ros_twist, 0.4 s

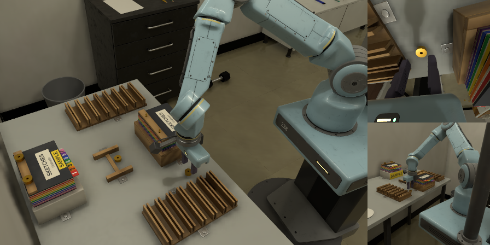R 533 -38 805, 0 0 -100, 19 -98 0, 34. Base. Camera 806 508 1507, -32 -67 -67, -92 39 5

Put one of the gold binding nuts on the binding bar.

twist: {linear: {x: -0.001, y: 0.005, z: -0.063}, angular: {x: 0.00, y: 0.00, z: 0.00}}
gripper: {position: 0.034}
cmd_vel: {linear: {x: 0.000, y: 0.000}, angular: {z: 0.000}}
